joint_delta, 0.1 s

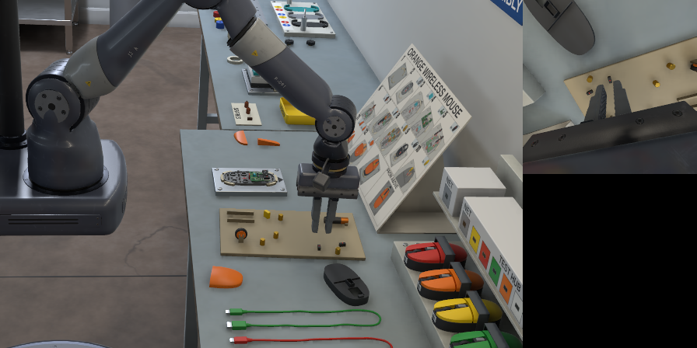R joints 18 50 77 0 53 79, 546 -154 863, 0 0 -100, -99 11 0, 14. Torso joints 503. Base. Camera 176 -1511 1697, 16 87 -46, 99 -14 8

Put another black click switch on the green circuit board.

R497518501500482503500 B500500500
